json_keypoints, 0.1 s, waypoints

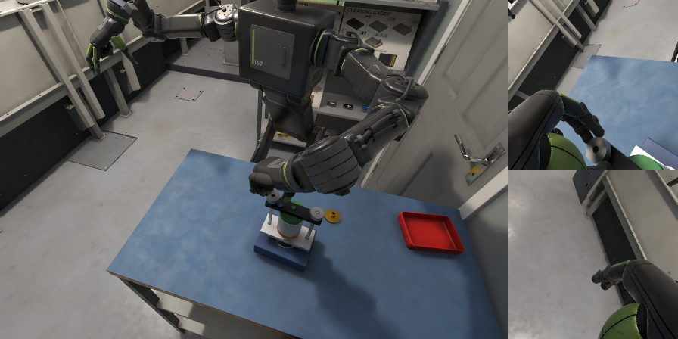R 438 -376 271, -1 0 -100, 92 -39 -1, 96, tips 15 -12 123, 24 105 124, 6 106 125, -10 40 66, -21 39 60. L 532 285 204, -1 0 -100, 27 96 -1, 27, tips 15 -25 124, 24 -67 126, 6 -68 125, -10 -40 66, -22 -39 59. Base. Camera 829 422 639, -57 -37 -74, -57 82 2
{"right": {"points": [438.9, -376.2, 390.6, 384.5, -353.3, 271.1, 491.4, -398.4, 270.1], "thumb": [15.1, -12.3, 123.0], "index": [23.9, 105.4, 124.4], "middle": [6.1, 106.3, 125.3], "ring": [-9.9, 39.7, 66.2], "little": [-21.4, 39.2, 59.6]}, "left": {"points": [533.0, 285.3, 324.2, 538.8, 307.4, 204.0, 525.9, 261.9, 204.3], "thumb": [15.2, -25.4, 124.4], "index": [23.8, -67.1, 125.6], "middle": [6.2, -68.4, 125.2], "ring": [-9.9, -39.9, 66.1], "little": [-21.5, -39.1, 59.2]}, "base": [0.0, 0.0, 0.000]}

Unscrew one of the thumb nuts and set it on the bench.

{"right": {"points": [438.6, -375.7, 390.8, 384.2, -352.8, 271.3, 491.0, -398.0, 270.3], "thumb": [14.9, -12.0, 123.1], "index": [23.1, 105.6, 124.3], "ring": [-10.0, 39.7, 65.7], "little": [-21.0, 39.4, 59.9]}, "left": {"points": [533.3, 284.4, 323.4, 538.6, 306.3, 203.4, 526.7, 262.6, 203.5], "thumb": [15.1, -25.8, 124.4], "index": [23.7, -66.6, 125.5], "middle": [6.2, -66.9, 125.2], "ring": [-10.0, -39.8, 66.1], "little": [-21.0, -39.1, 58.4]}, "base": [0.1, -0.7, -0.001]}
